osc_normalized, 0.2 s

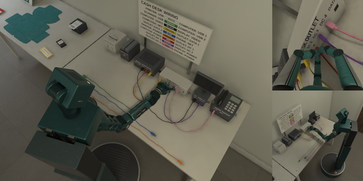R 626 -320 53, 71 -30 -64, -59 25 -77, 2, tips 0 -2 147, 11 6 151, -11 7 151. Base. Camera -212 -349 1292, 50 17 -85, 28 -96 -3

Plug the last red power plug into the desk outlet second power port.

[0.021, -0.010, 0.005, 0.000, 0.000, 0.000, 0.96, 0.000, 0.000, 0.000, 0.000, 0.000, 0.000, 0.000, 0.000, 0.000, 0.000, 0.000, 0.000]
